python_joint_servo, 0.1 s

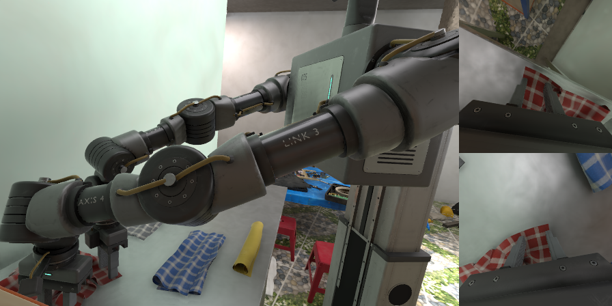R joints 73 -19 -120 21 -66 15 96, 597 -1 19, 0 0 -100, -68 74 0, 41. L joints 59 -1 -36 26 -65 -58 -15, 650 124 15, 6 -1 -100, 99 -16 6, 34. Torso joints 795. Base. Camera 394 563 452, -13 -97 -21, -99 12 8
right.servo_j([1.279, -0.338, -2.089, 0.370, -1.145, 0.270, 1.669])
right.gripper.move(0.041)
left.servo_j([1.027, -0.013, -0.620, 0.451, -1.135, -1.013, -0.261])
left.gripper.move(0.034)
torso.move(0.795)
base.move(0.000, 0.000, 0.000)

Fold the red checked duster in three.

right.servo_j([1.276, -0.347, -2.108, 0.353, -1.141, 0.290, 1.669])
left.servo_j([0.962, -0.016, -0.467, 0.529, -1.064, -1.159, -0.375])
